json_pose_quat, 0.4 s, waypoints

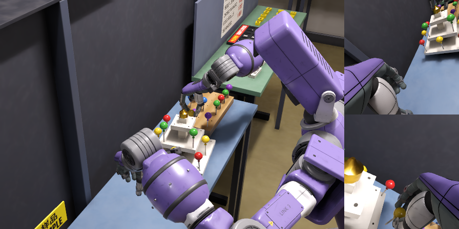R 537 -109 149, 1 -1 -100, 100 -9 1, 18, tips 15 30 125, 24 63 126, 6 64 125, -10 43 55. L 489 360 216, 0 0 -100, -77 64 0, 42, tips 15 -18 124, 24 -75 126, 6 -75 126, -10 -41 66. Camera 50 1063 980, 36 -75 -55, -90 -44 2
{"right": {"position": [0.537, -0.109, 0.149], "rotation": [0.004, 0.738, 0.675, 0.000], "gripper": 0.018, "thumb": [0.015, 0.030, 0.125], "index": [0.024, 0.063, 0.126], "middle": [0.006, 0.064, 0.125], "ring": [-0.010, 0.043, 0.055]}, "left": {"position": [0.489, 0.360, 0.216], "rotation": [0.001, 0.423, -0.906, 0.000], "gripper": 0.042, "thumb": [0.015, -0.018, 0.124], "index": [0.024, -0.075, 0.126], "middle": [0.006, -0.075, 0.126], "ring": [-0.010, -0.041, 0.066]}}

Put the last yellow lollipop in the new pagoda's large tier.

{"right": {"position": [0.534, -0.100, 0.155], "rotation": [0.003, 0.738, 0.675, -0.001], "gripper": 0.003, "thumb": [0.017, 0.041, 0.122], "index": [0.023, 0.056, 0.124], "middle": [0.006, 0.060, 0.123], "ring": [-0.010, 0.042, 0.056]}, "left": {"index": [0.024, -0.076, 0.126], "ring": [-0.010, -0.041, 0.065]}}
